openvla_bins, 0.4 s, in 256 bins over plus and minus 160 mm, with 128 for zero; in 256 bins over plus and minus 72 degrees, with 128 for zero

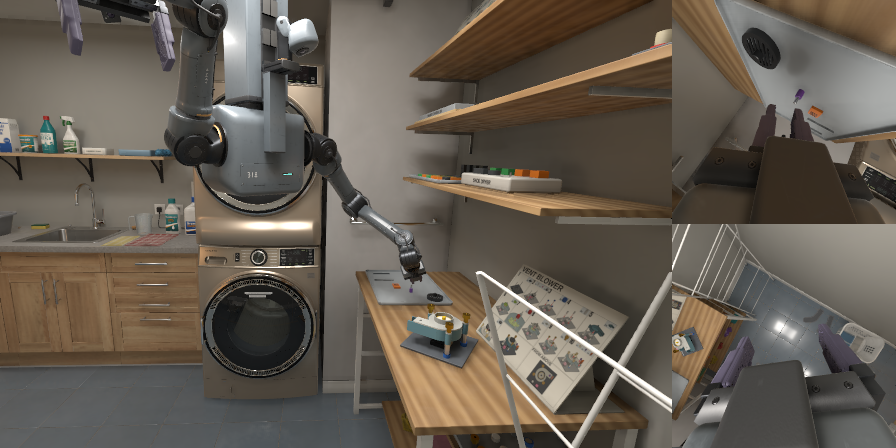R -276 -228 452, 27 95 -13, -72 11 -68, 94. L 355 244 1533, 31 53 79, -93 33 15, 24. Base. Camera 1515, 3 -98 -19

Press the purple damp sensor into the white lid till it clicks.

128 128 128 128 128 128 255 126 129 181 152 152 161 66 128 128 128
